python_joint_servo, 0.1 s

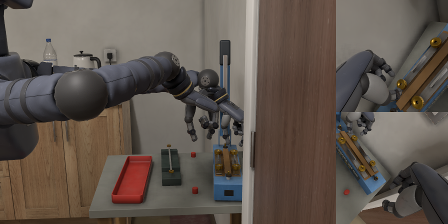R joints 103 45 -96 102 -108 66 -128, 596 -156 202, 0 1 -100, 98 20 0, 15, tips 15 26 124, 15 68 125, 7 43 74, -10 41 66, -21 39 60. L joints 81 8 -70 38 73 -60 -6, 752 55 106, -3 2 -100, -83 55 3, 16, tips 15 -26 125, 15 -69 125, 6 -44 74, -10 -40 66, -21 -40 60. Torso joints 679. Base. Camera 374 -1163 525, 13 96 -24, 99 -14 -2
right.servo_j([1.804, 0.778, -1.672, 1.786, -1.888, 1.158, -2.235])
right.gripper.move(0.015)
right.move_thumb(0.015, 0.026, 0.124)
right.move_index(0.015, 0.068, 0.125)
right.move_middle(0.007, 0.043, 0.074)
right.move_ring(-0.010, 0.041, 0.066)
right.move_little(-0.021, 0.039, 0.060)
left.servo_j([1.417, 0.134, -1.215, 0.671, 1.269, -1.045, -0.106])
left.gripper.move(0.016)
left.move_thumb(0.015, -0.026, 0.125)
left.move_index(0.015, -0.069, 0.125)
left.move_middle(0.006, -0.044, 0.074)
left.move_ring(-0.010, -0.040, 0.066)
left.move_little(-0.021, -0.040, 0.060)
torso.move(0.679)
base.move(0.000, 0.000, 0.000)

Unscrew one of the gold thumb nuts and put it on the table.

right.move_ring(-0.010, 0.041, 0.065)
right.move_little(-0.021, 0.039, 0.059)
left.servo_j([1.403, 0.136, -1.215, 0.674, 1.264, -1.034, -0.105])
left.move_thumb(0.016, -0.025, 0.125)
left.move_ring(-0.010, -0.041, 0.066)
left.move_little(-0.022, -0.039, 0.059)
